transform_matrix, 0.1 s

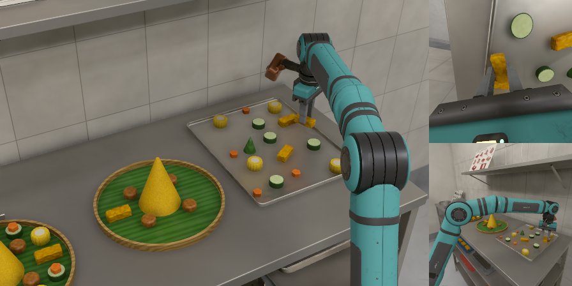R 848 -245 56, 0 0 -100, -53 85 0, 25. Base. Camera -423 566 1023, 75 -31 -58, -37 -93 2
matrix: -0.847 -0.532 -0.002 0.848 -0.532 0.847 0.003 -0.245 0.000 0.004 -1.000 0.056; gripper: 0.025
base: 0.000 0.000 0.000

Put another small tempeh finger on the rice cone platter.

matrix: -0.871 -0.491 -0.003 0.854 -0.491 0.871 0.004 -0.195 0.000 0.005 -1.000 0.085; gripper: 0.023
